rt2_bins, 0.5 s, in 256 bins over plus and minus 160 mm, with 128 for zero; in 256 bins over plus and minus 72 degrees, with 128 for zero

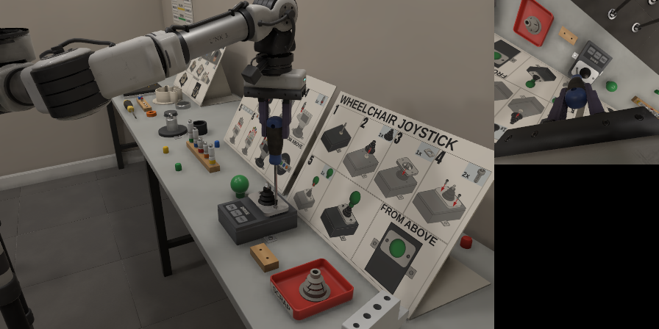R 654 -367 238, 0 0 -100, -60 80 0, 31. Base. Camera 172 -988 541, 50 75 -43, 82 -57 -4

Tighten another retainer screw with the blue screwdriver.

0 130 128 128 128 128 226 203 128 128 128
